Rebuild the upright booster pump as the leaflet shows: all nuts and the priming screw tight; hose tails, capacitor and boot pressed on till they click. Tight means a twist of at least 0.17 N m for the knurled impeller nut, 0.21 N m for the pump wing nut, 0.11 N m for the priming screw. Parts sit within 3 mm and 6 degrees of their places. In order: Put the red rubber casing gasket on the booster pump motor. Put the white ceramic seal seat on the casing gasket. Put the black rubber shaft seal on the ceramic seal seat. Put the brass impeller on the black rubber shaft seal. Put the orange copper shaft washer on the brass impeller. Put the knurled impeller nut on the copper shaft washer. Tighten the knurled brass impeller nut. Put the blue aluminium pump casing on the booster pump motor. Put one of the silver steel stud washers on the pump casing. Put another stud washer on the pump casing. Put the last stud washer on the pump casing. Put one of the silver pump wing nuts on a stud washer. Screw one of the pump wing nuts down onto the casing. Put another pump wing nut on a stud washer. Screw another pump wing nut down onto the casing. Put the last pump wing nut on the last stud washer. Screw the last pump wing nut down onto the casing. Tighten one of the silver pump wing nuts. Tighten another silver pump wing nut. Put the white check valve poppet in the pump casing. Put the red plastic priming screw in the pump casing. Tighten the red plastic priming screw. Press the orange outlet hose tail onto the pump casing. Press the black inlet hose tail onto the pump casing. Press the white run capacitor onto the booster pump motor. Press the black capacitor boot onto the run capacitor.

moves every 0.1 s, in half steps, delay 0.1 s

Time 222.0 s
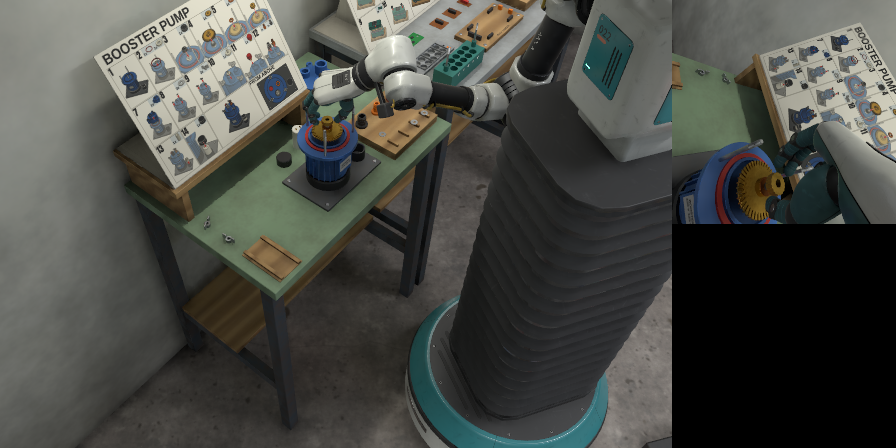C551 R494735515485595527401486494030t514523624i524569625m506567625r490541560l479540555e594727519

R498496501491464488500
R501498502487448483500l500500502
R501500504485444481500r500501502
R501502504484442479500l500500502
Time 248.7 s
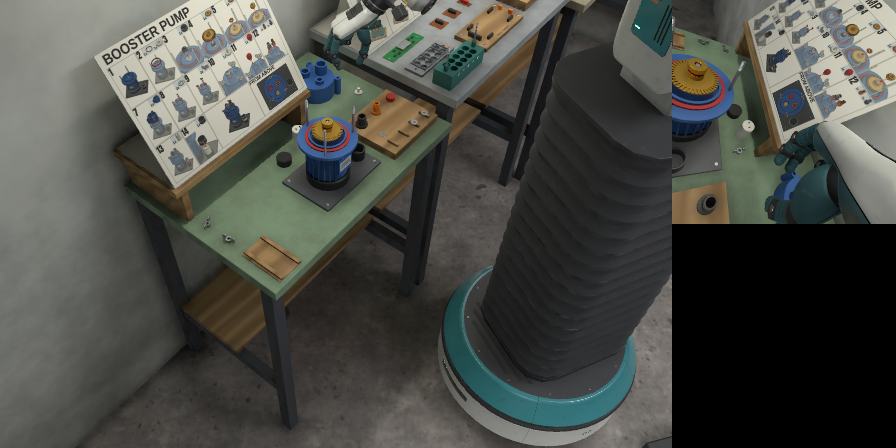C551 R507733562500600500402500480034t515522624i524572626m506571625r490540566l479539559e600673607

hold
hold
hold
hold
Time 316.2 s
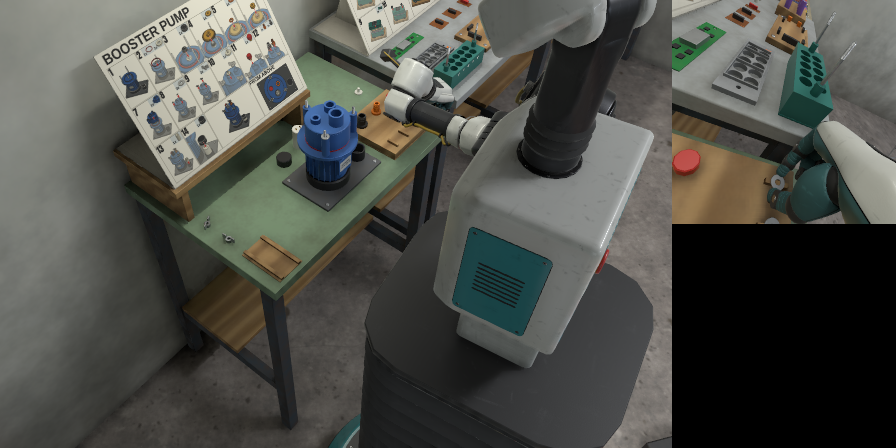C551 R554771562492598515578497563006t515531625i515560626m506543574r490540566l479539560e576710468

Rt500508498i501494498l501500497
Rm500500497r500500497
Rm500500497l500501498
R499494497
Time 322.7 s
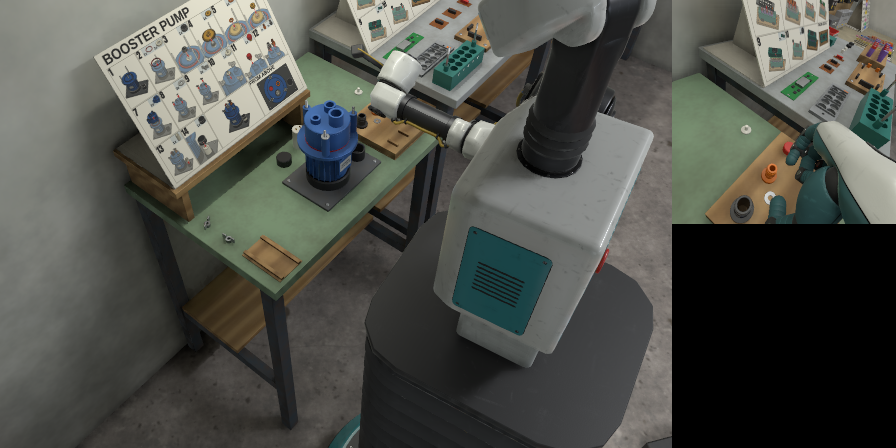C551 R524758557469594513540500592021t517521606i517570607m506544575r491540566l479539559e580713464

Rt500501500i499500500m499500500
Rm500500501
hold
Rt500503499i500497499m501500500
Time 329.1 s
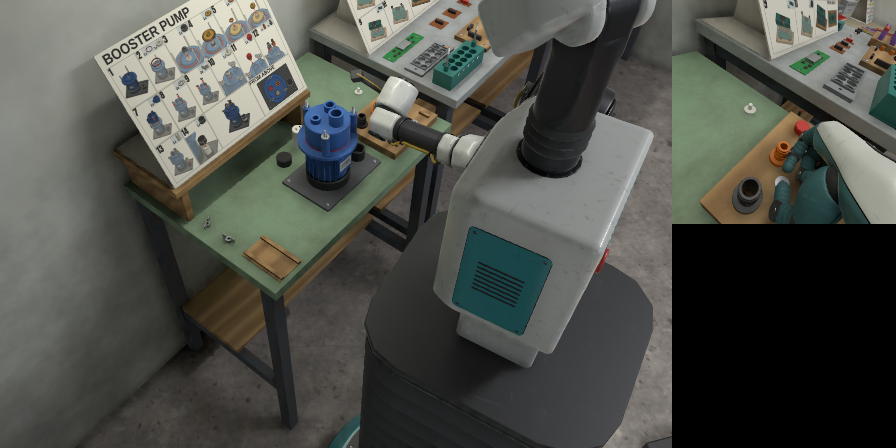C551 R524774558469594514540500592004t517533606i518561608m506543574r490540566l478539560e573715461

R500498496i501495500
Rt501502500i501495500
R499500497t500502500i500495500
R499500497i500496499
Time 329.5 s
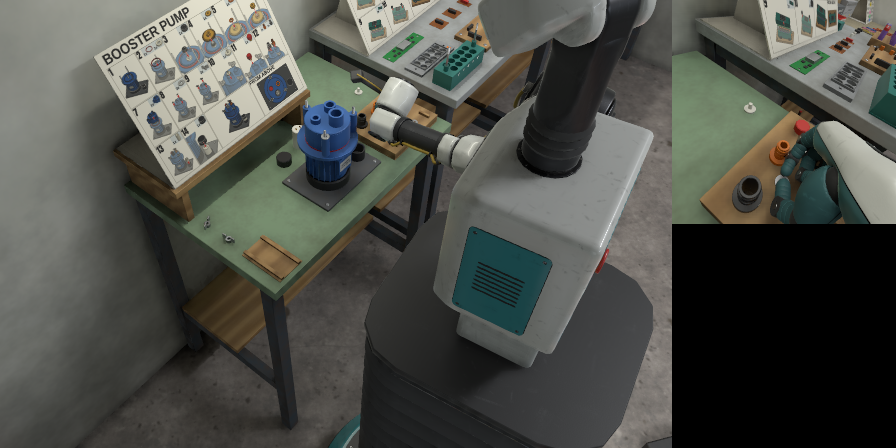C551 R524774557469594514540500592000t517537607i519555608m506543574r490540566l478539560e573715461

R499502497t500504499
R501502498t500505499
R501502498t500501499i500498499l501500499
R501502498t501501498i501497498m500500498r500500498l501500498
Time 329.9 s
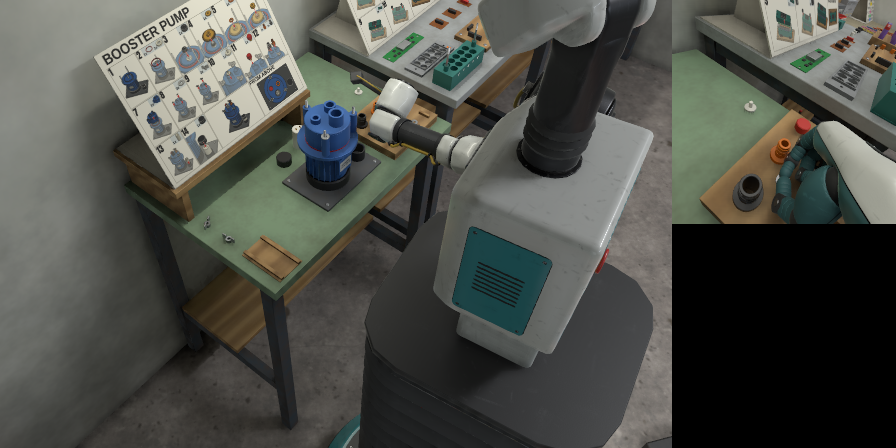C551 R524775557469594514540500592000t517540607i519552608m506543574r490540566l478539560e573715461

R499502497i501496498m500500497r500500497l501500497
R499502497t500502499m500500497r500500497
R499496497m500500497r500500497l500500498
Rm500500497r500501498l500501498
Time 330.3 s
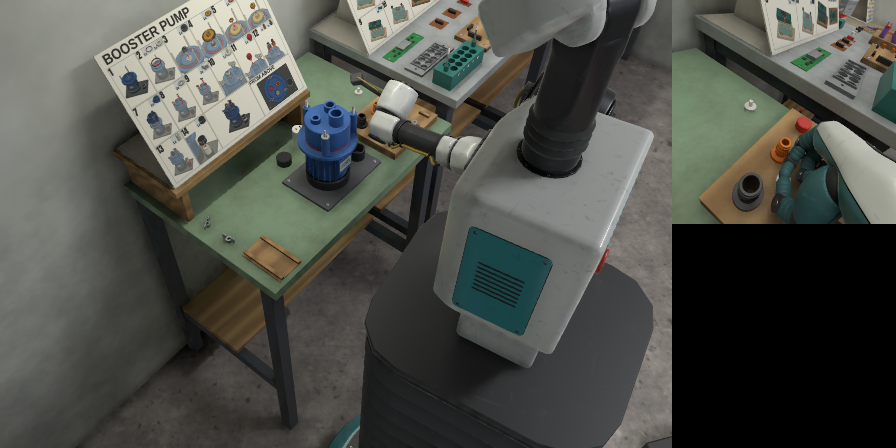C551 R524776557469594514540500592000t518539606i520551607m507543571r490540564l479539557e572715461

R501496498i500498499r500501498
hold
hold
hold
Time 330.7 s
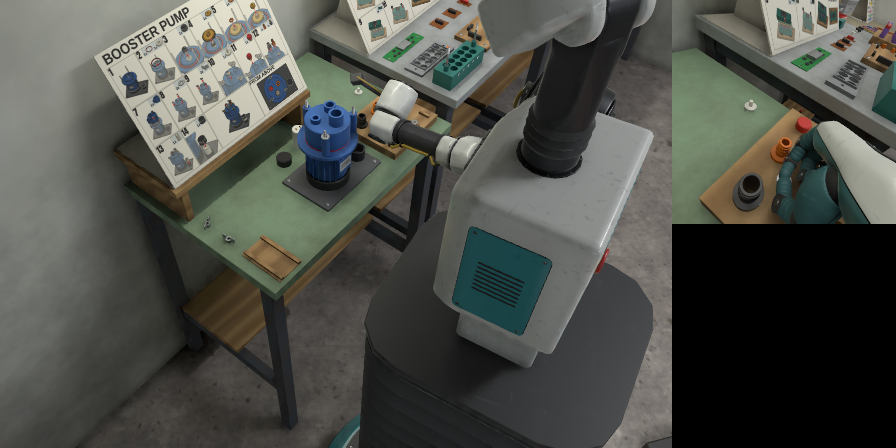C551 R524776557469594514540500592000t517539606i519551607m507543569r490541561l479540555e573715461

hold
R499498497
R499500497
R502500496500496500500
R505500494501492498500
R507500490499488497500
R508500488498484495500
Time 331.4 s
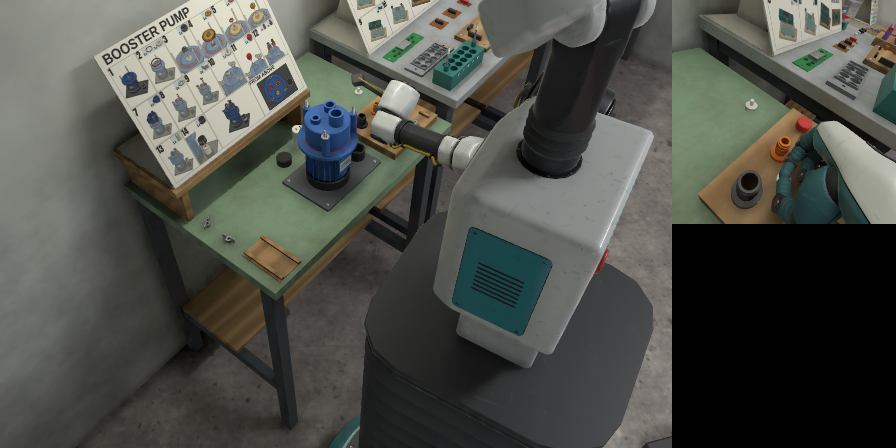C551 R524776557469594513537499593000t518540606i519551607m507543569r490541561l479540555e573715461

R511500487498482495500
R513500486498480495500
R513500486498478495500
R513500486498478495500
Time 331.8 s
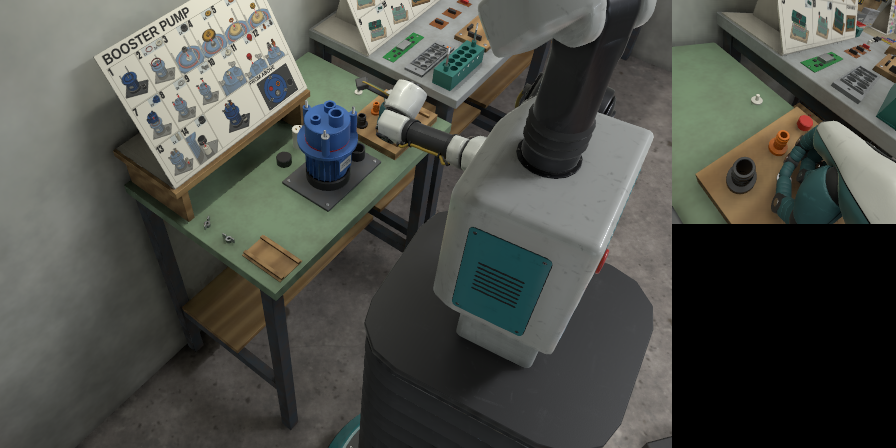C551 R526776555470595508526500597000t518540606i519551607m507543569r490541561l479540555e578715460

R511500486500478496500
R514498485500480496500
R511500486500480496500
R511500487498484495500
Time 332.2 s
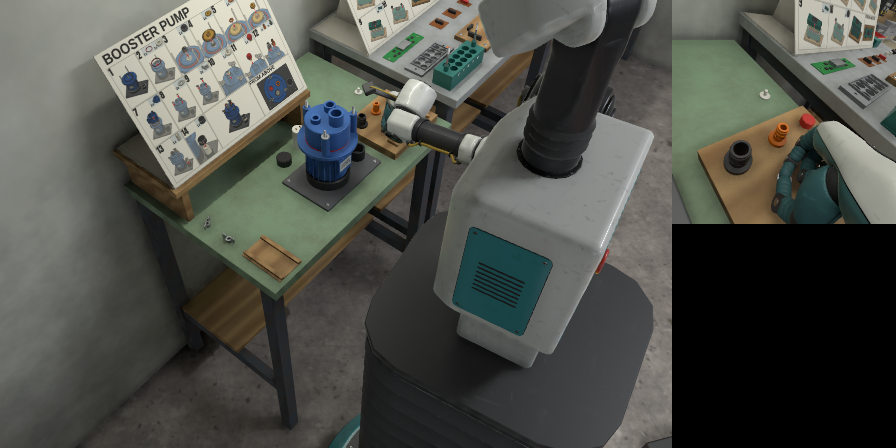C551 R529776552473596504513499599000t518540606i519551607m507543569r490541561l479540555e584715460

R506500492499488497500
hold
hold
hold
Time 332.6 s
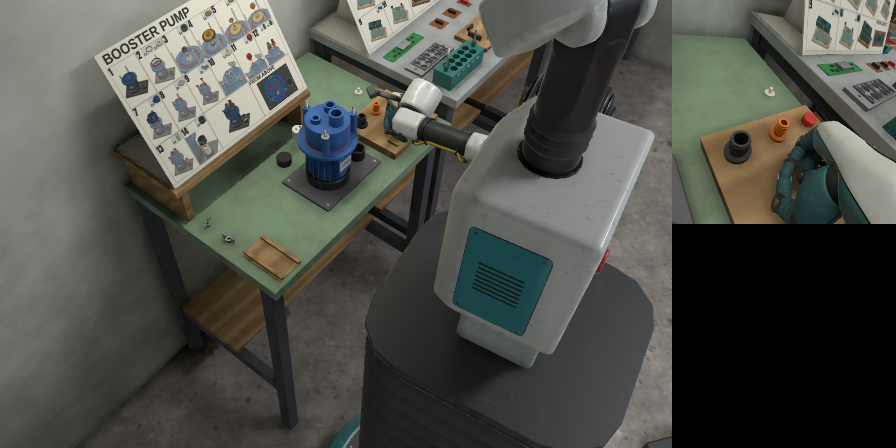C551 R530776551474596502506500600000t518540606i519551607m507543569r490541561l479540555e587714460

R499492497t501504498i501496498
R499484497501498498500t501510494i502490494
R501478498501490494500t503518489i504484488m500501498r500501498l500500499
R501478498503480488500t503521485i504482485m500500497r500501497l500500498
R500484500503472486500m500500497
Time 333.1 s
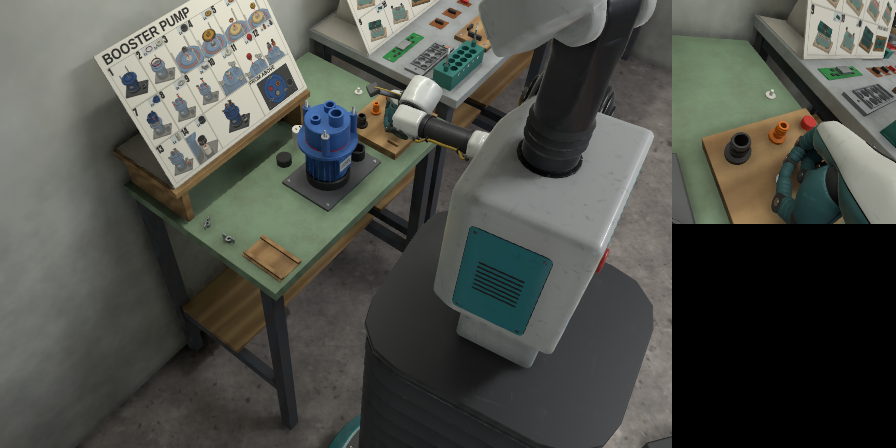C551 R530774551476597501502499600000t518540606i520550607m507544567r490541560l479540555e588714461

R498490499503466484500t503521485m500500497r499501497l500501498
R498492499503466484500l500501498
R498492499504466482500m500501498
R496490498504466482500t504521485r500501499l500501499
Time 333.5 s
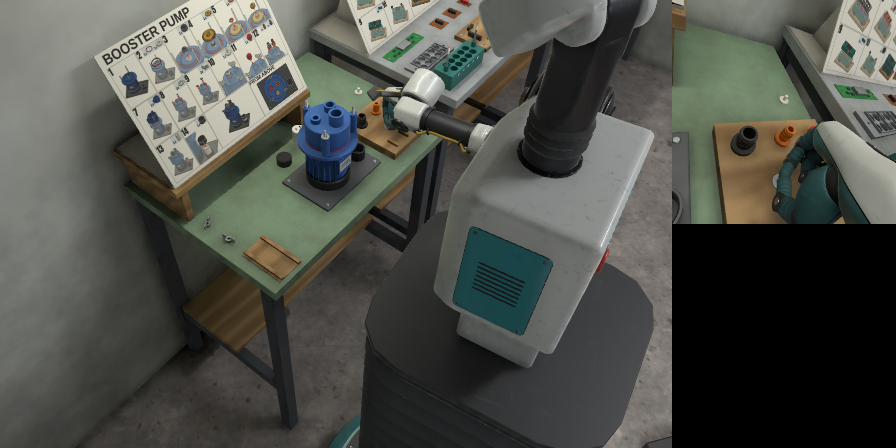C551 R530773551487599499481498598000t517541606i520550607m507544564r490542557l478541552e589712463

R496490498502466481500
R499488497503468484500
R501486498502474487500
R501490498502484492500
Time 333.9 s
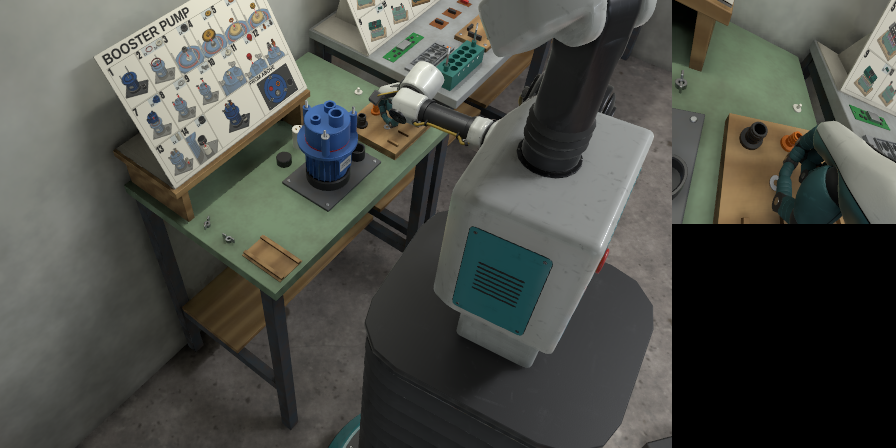C551 R530771551498600500460499592000t517541606i520550607m507545563r490543556l478542551e589711465

hold
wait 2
Rt503518487i504485487
Rt501507496i501497495m500499504r500498504l500499501
Rt500492500i498512500m500499509r500496505l501498504
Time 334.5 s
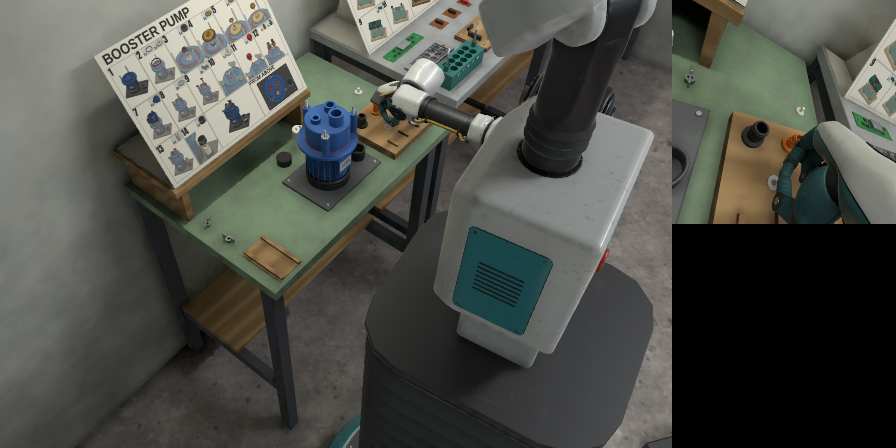C551 R531771551501600500455500590000t517541606i519550607m507545563r490543556l478542551e589710465

Rt500487500i498517501m500499506r500498505l501498505
Rt500486502i498515502
Rt500491501m499500502r500500502
Rm499500504r500500502l500500502
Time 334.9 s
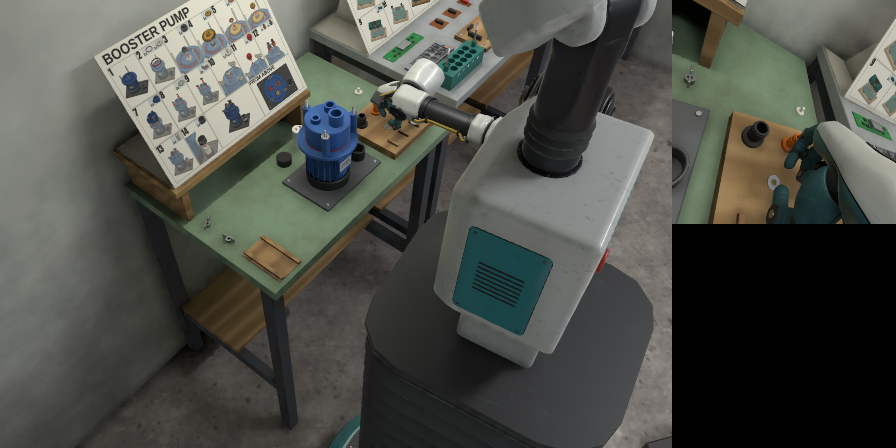C551 R531771551501600500456500590012t517528606i517567608m507543570r490540562l479540556e589710465

Rm500500504r500500502
Rr500500502l500500502
Rr500500502
Rr500500502
hold
Rl501499501
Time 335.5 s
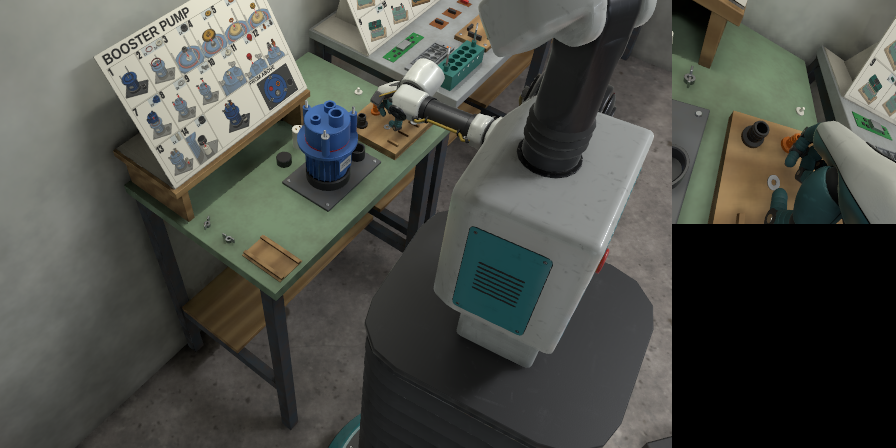C551 R531771551501600500456500590015t518526606i517568608m506543574r490540566l478540559e589710465

R501498498
R501510498
R502522501499500502500
R500528500
R500526500
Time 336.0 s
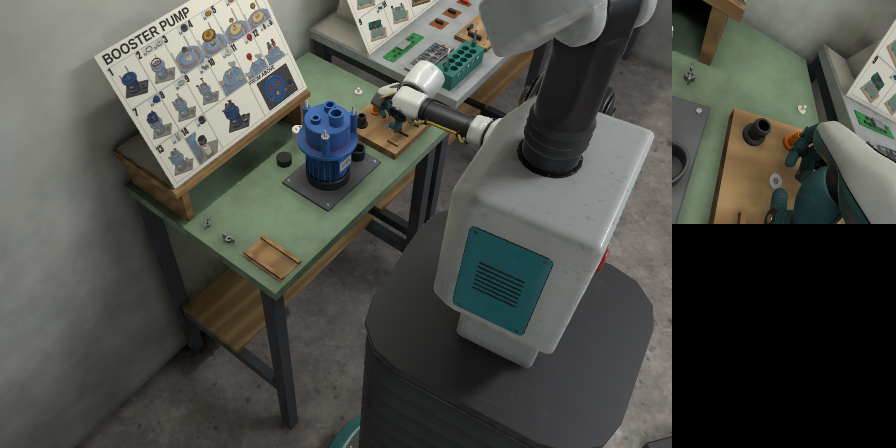C551 R531773552500600500456500590015t518526606i517568608m506543574r490540566l479539560e588711465

R499516497
hold
R500502496
hold
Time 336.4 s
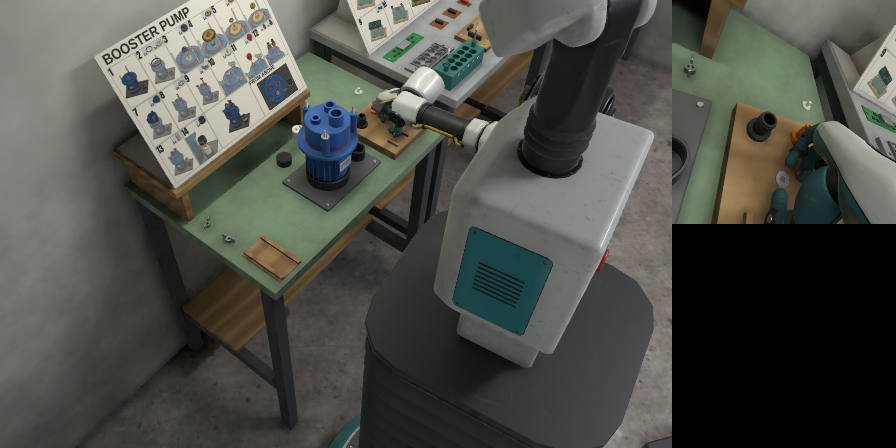C551 R531777552500600500455500590014t518526606i517568607m506543574r490540566l479539560e586711464

Rt499500500
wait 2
Rt500505500i500496501
hold
Ri501496500
R502502496i501495500
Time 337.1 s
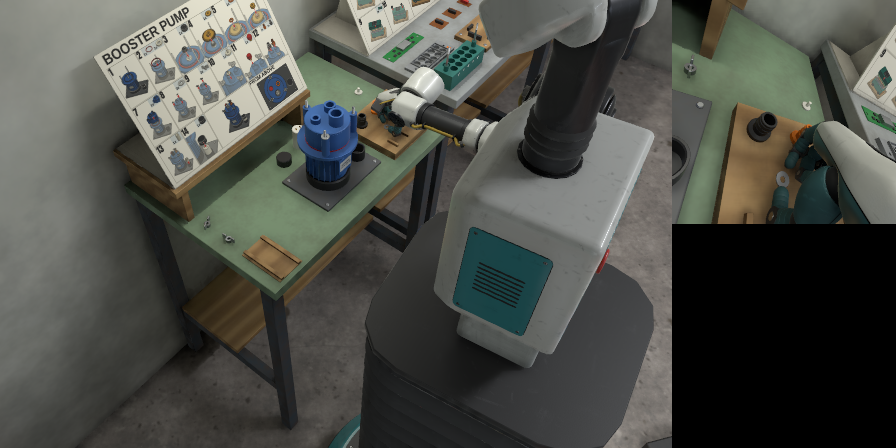C551 R531776552499600500455500590010t517529606i518565607m506543574r490540566l479539560e586711464

hold
R502500496t500498500i499500500
Rt501501499i500498499m500500499r500500499l500500499
Rt500503499i500497499m500500497r500500497l500500497
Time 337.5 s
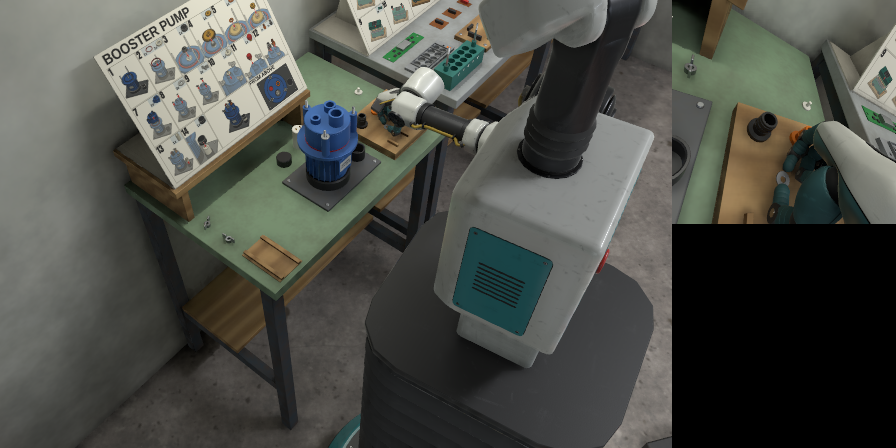C551 R531777552499600500455500590006t517531606i518561607m506543574r490540566l479539560e586711464

hold
Rt500502500i500497500m500500497r500500497l501500497
Rt500503499m500500497r500500497l501501497
Rm500500497r500500497
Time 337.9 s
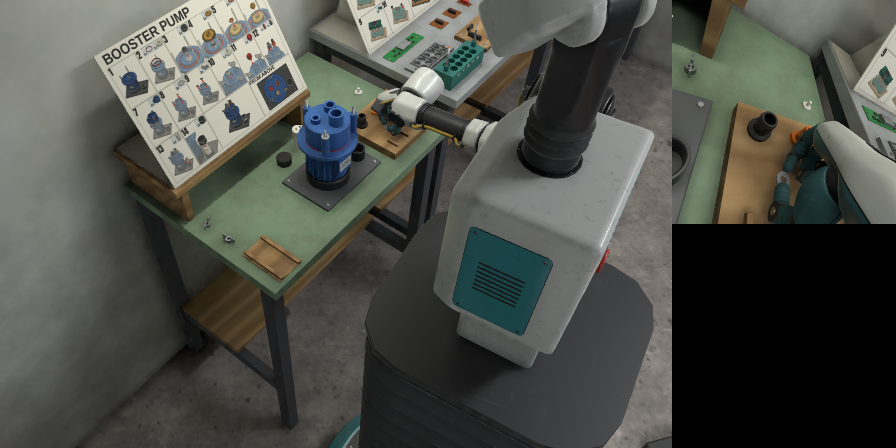C551 R531777552500600500455500590005t517532606i518560607m507543571r490540563l479539557e586711464

Rm500500497r500500497l500501498
Rt500501499m500500497r500501498
R502490496i500498500
R500476496m500501500r500501500
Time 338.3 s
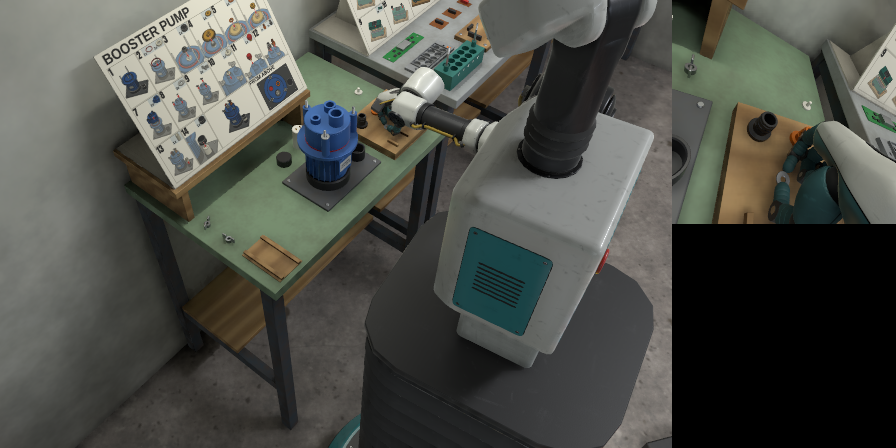C551 R531777552500600500455500590004t517533606i518560607m507544567r490540560l479540554e586711464

R495450491m500500501r500501501l500500501
R488426483m500500502
R482404473r500500501l500500502
R477390464
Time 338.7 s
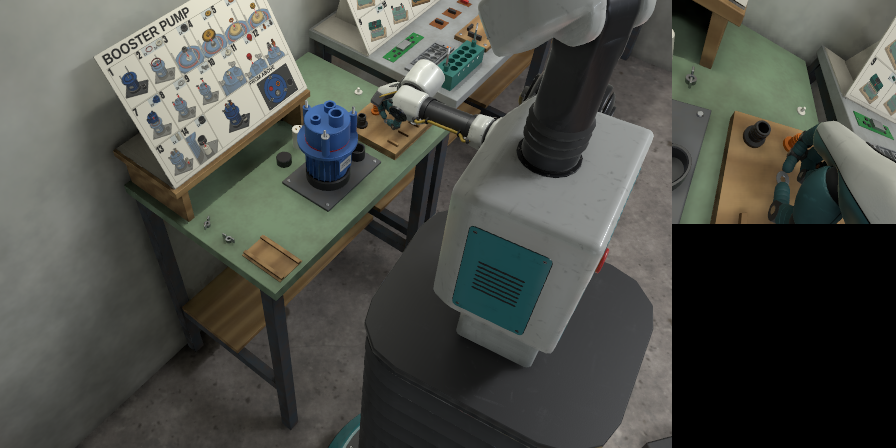C551 R530769551500600500456500590004t517533606i518560608m507544568r490541560l479540554e590710465

R474382461m500500501r500500501
R474380458t501500500
R470382457m500500501
R465386449
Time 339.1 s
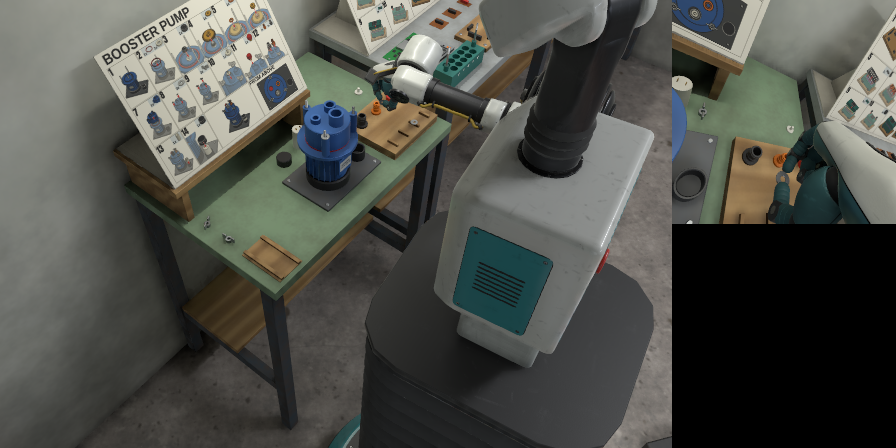C551 R526748544500600500456500590004t518533606i518560608m507544569r490541561l478540556e598705469

R455402436
R446420423
R440450413
R441476416
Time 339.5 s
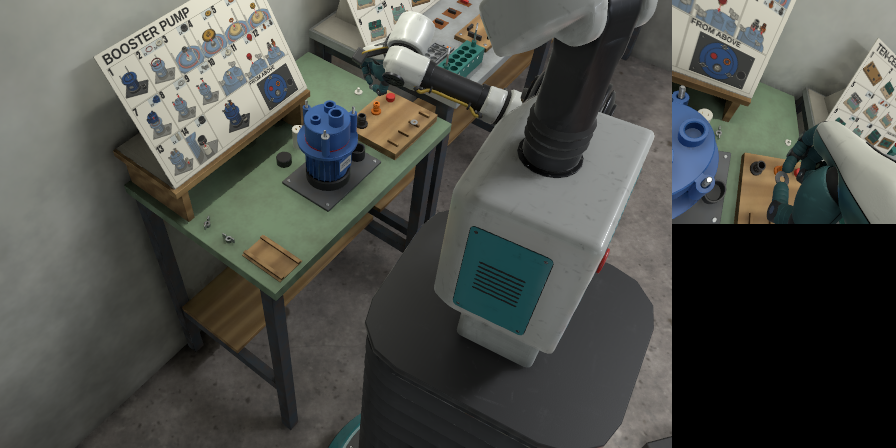C551 R518730533500600500456500590004t519532606i518560608m507544569r490541561l478540556e596704470

R451502432
R468516456t499500500m500500501r500500501
R486518478
R495510491
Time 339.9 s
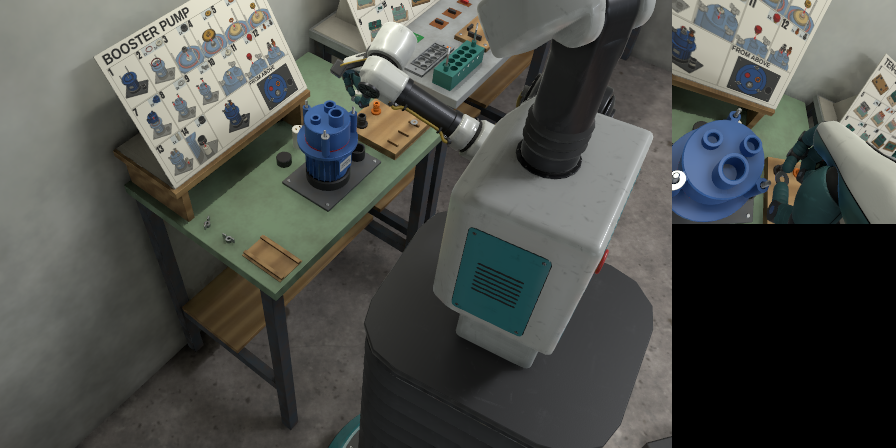C551 R509729520500600500456500590004t518532606i518560608m507544570r490541562l478540556e581715459

hold
hold
hold
R499496497
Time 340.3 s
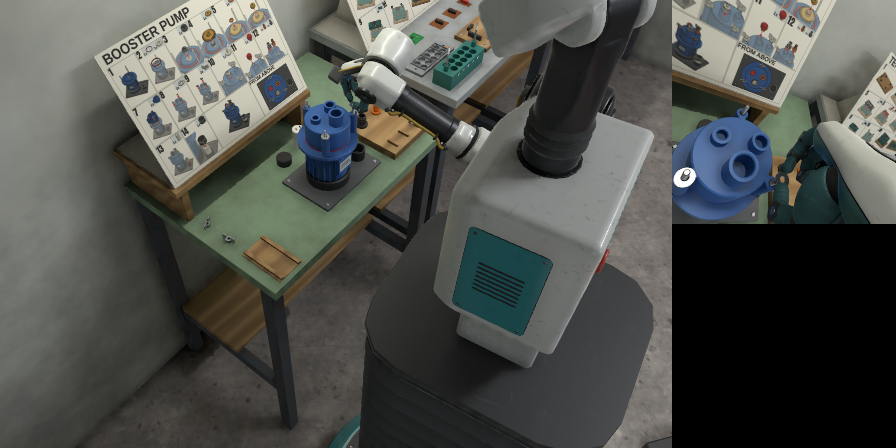C551 R508730519500600500456500590005t518532607i518560608m507543570r490541562l478540556e580717458

hold
R500500500t499502499i500498499
R499504502
R497508501
R498508499
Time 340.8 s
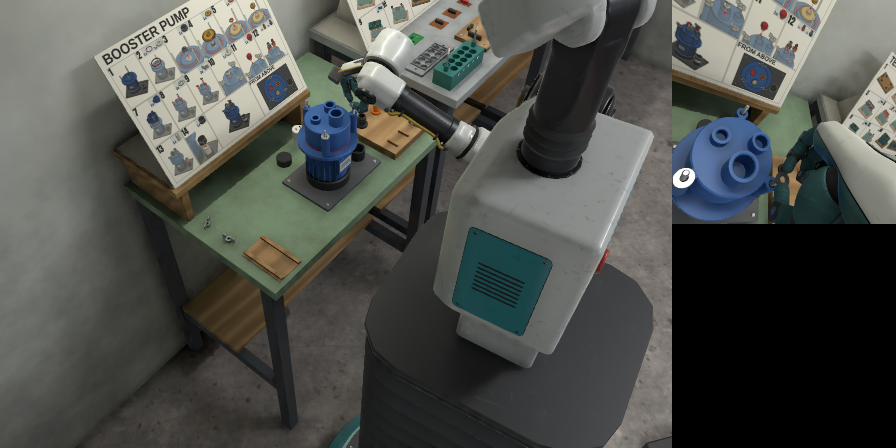C551 R508731519500600500456500590004t517532607i518560608m507543570r490541562l478540556e580716458

R499510497
R499510497
R499512497
R499514497
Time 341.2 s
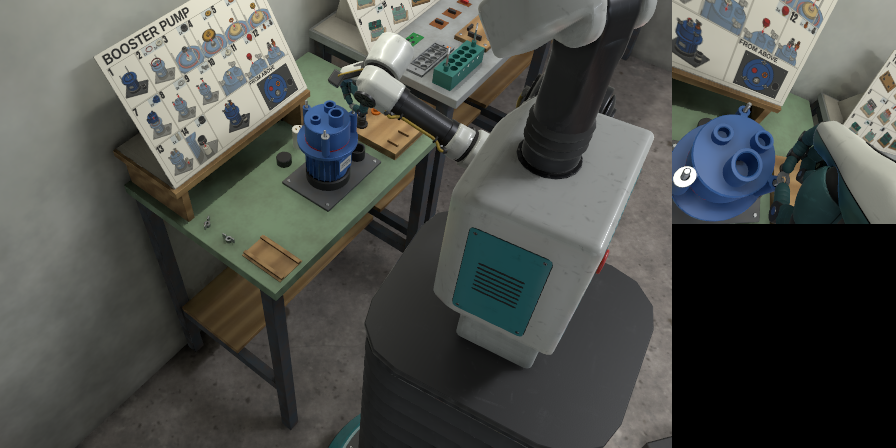C551 R508733519500600500455500590004t517533606i518559607m507543570r490541562l478540556e580717457

R498512499
R498510499
R499510497
R499506497
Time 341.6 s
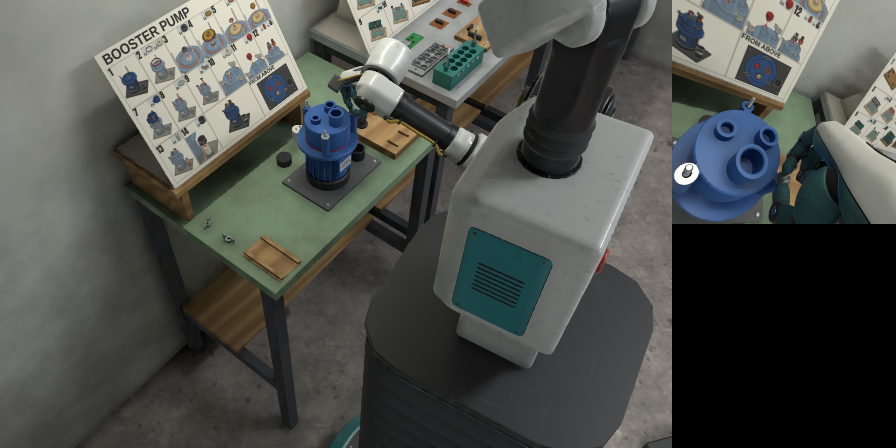C551 R508736519500600500456500590004t517532607i518559607m507543570r490541562l478540556e581718455

hold
hold
Rt501501500
Rt501500500i500499500
Rt500498500i500502500
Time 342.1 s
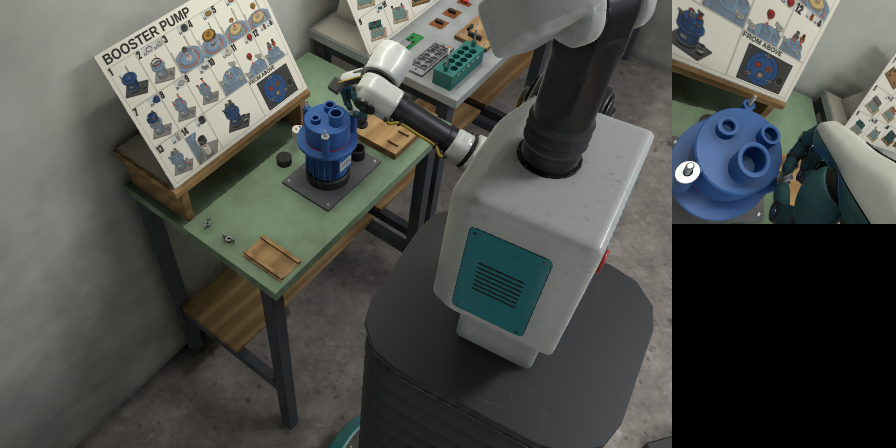C551 R508737519500600500456500590004t517533606i518559607m507543570r490541562l478540556e581718455

Rt500496500i500504500
Rt499493500i499508500
Rt500495500m500500502r500500502l500500502
Rm500500503
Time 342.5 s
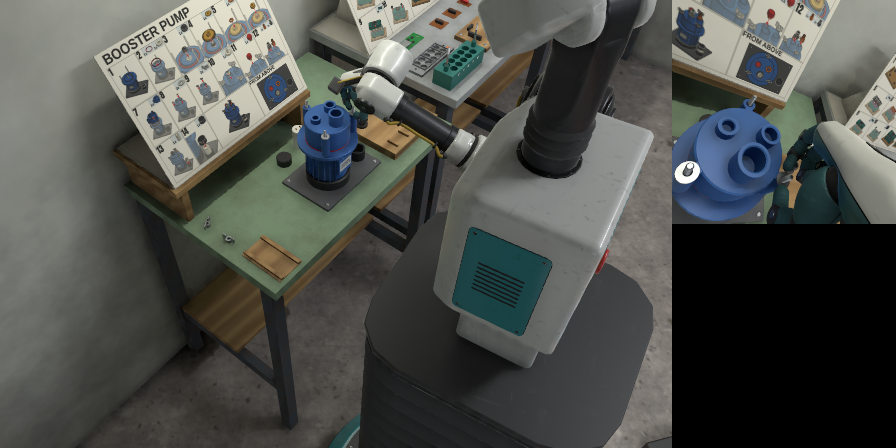C551 R508737519500600500456500590010t517528606i518564608m507544570r490541562l478540556e581718455

hold
R502494501500502500500m500500502r500500502l500500501
R510486507500506500500
R522486519500512500500r500499501
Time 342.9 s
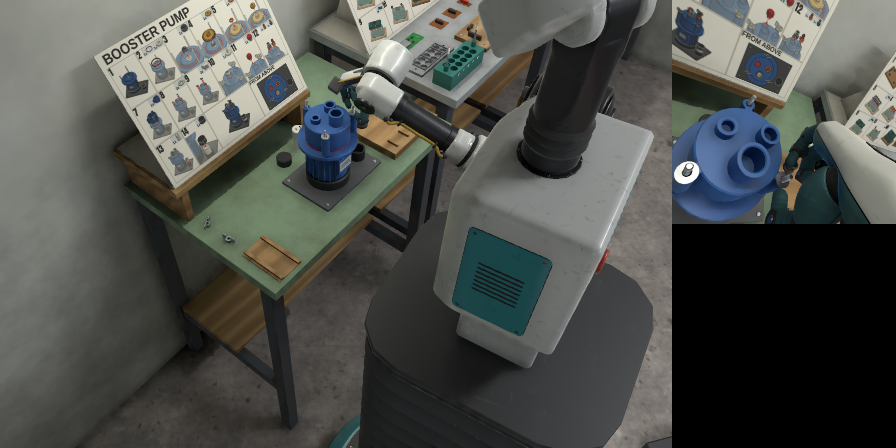C551 R508736520500600500456500590015t517526606i517568608m507543574r490541565l478540558e581718455

R541508535500522500500l500499501
R557534552501532498500l501499501
R568552562501542498500
R572554566502548501500
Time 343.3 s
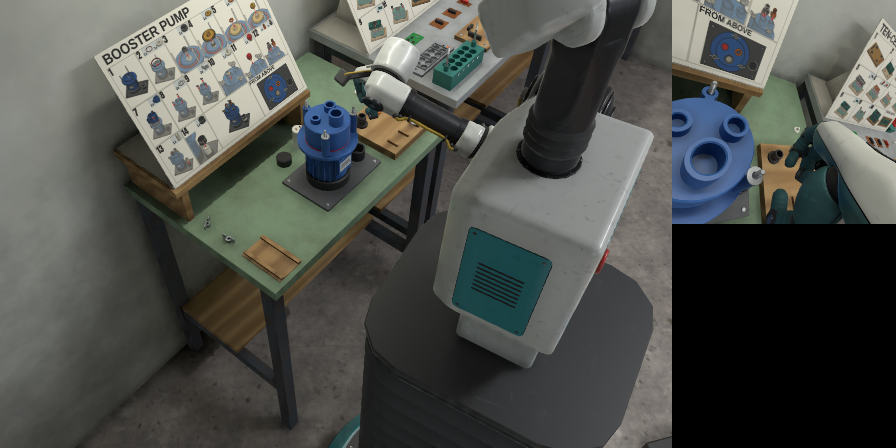C551 R517740527500600500471500596015t517526606i517568608m507543574r490540566l479539559e586715459

R574558567502554501500
R574556567503556499500
R572556566501554498500
R572554566501552498500
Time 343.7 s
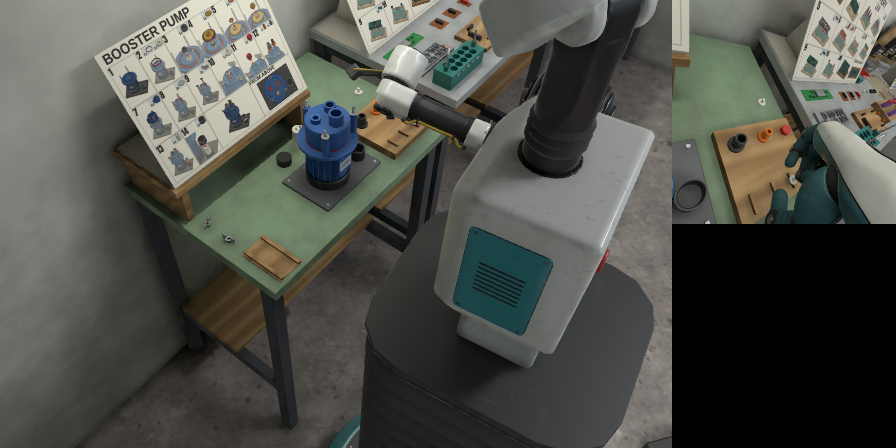C551 R531751540500600500506500600015t517526606i517568608m507543574r490540566l479539559e590712462

R569552564500546500500
R561550557502540501500
R545544540503528499500
R527536522501520498500
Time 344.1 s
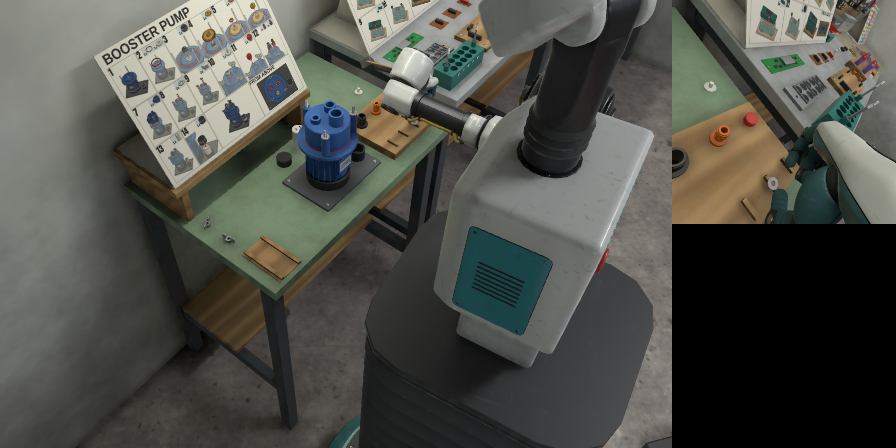C551 R543760551500600500532501595015t517526606i517568608m507543574r490540566l479539559e587711465

R510520507
hold
hold
hold
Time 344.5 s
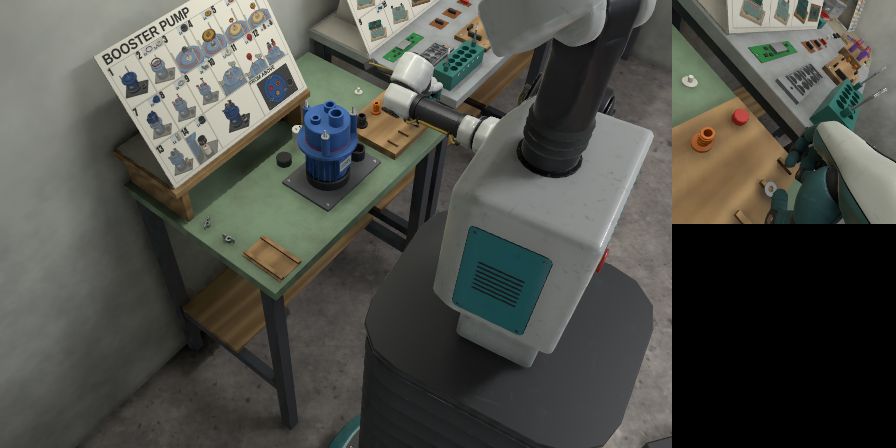C551 R546766555500600500540500592015t517526606i517568608m507543574r490540566l479539559e584711466

Ri500501501
Rt501497506i499506508
Rt501485515i498518516
Rt500474517i498530514
Rt500468510i499529506
Rt497477502
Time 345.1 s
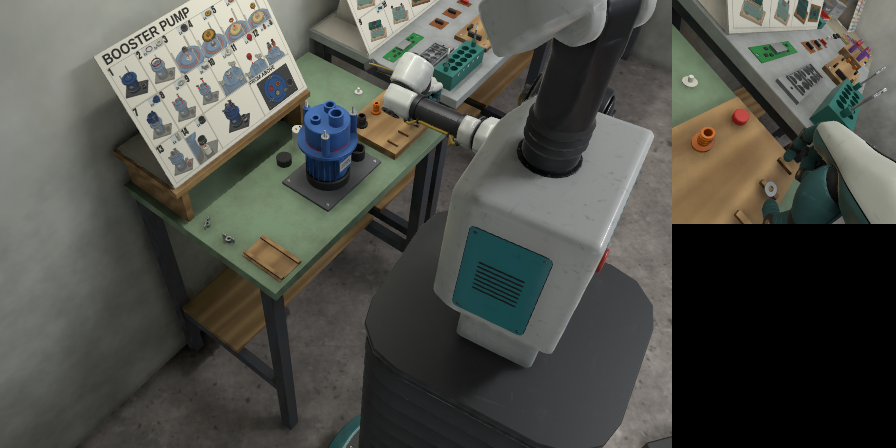C551 R546766555500600500540500592040t518511621i515588624m507543574r490540566l479539559e584711465

hold
hold
hold
Rt500501500i501496501
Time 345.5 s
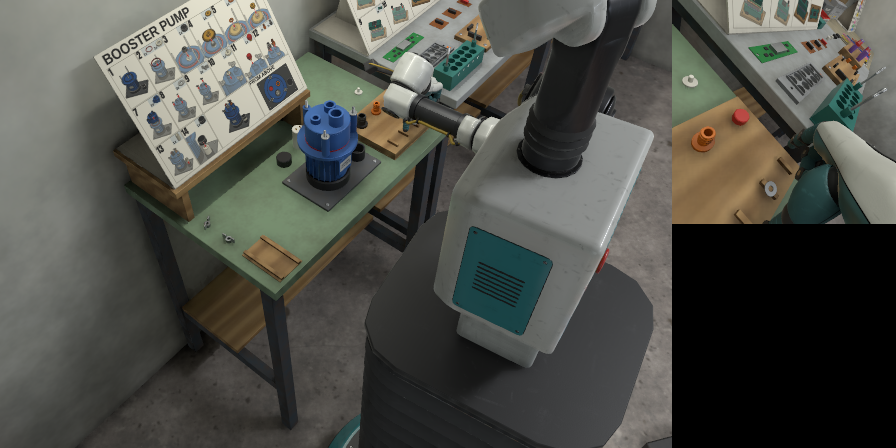C551 R546766555500600500540500592071t515488623i515605624m507543574r490540566l479539559e584711465

Rt500513501i500483502
Rt500516501i500484501
Rt500514500i500487500
Rt500512500i500489500
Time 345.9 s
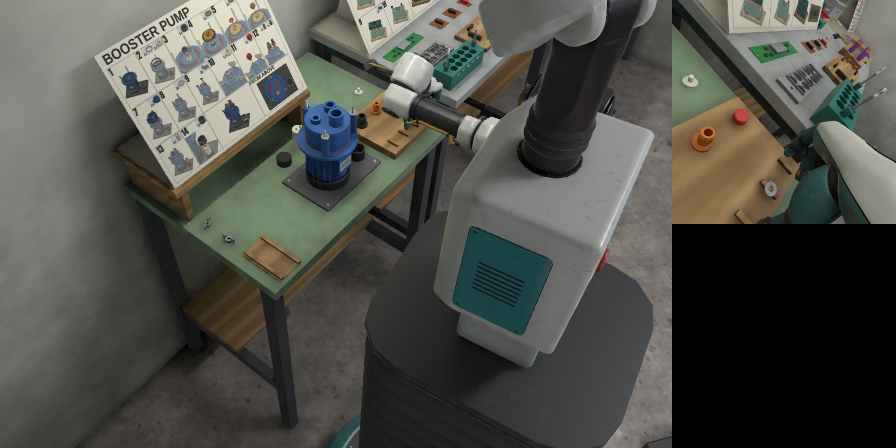C551 R546766555500600500540500592053t515499624i515591626m507543574r490540566l479539559e584711465

Rt500514500i500487500
Rt500514500i500488500
Rt500511500i500488500
Rt500509500i500495500
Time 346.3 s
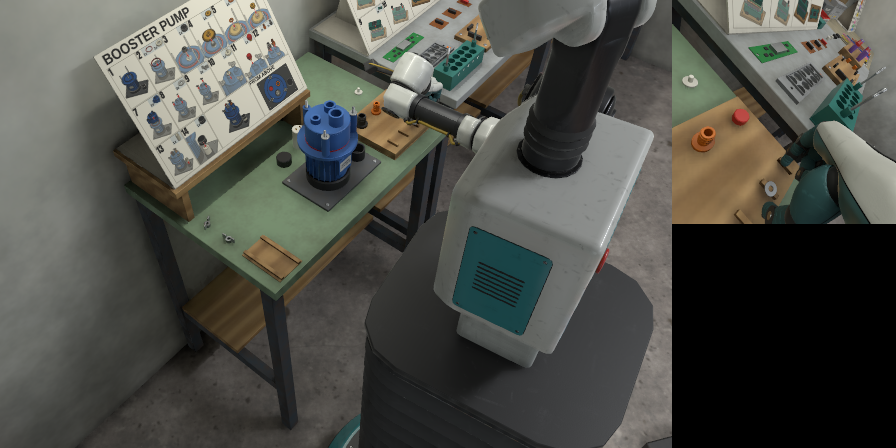C551 R546766555500600500540500592029t515516624i515576625m507543574r490540566l479539559e584711465

Rt500508500i500495500
Rt500502499i501493499
Rt500499500i500499500
Rt500507498i501492498
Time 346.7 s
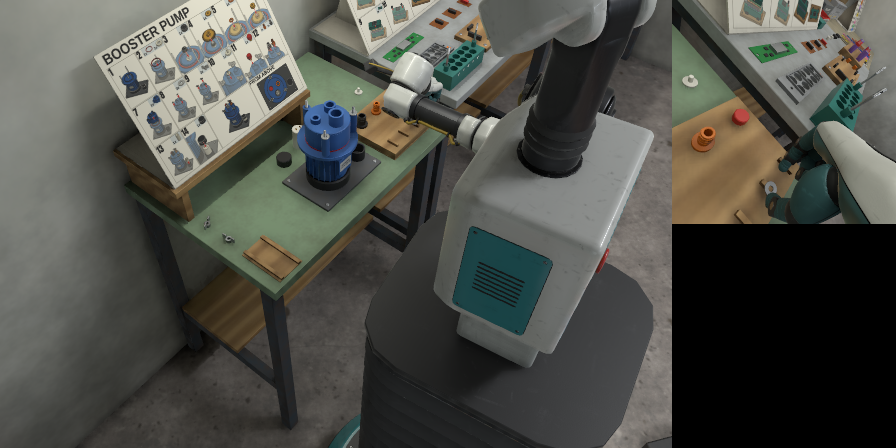C551 R546766555500600500540500592015t515525624i516566625m507543574r490540566l479539559e584711465

Rt500499500i500501500
Rt500505499i500495499
Rt501516496i502485495m500500498r500500498l500500498
Rt500499500i500501500m499500500r499500500l500500501
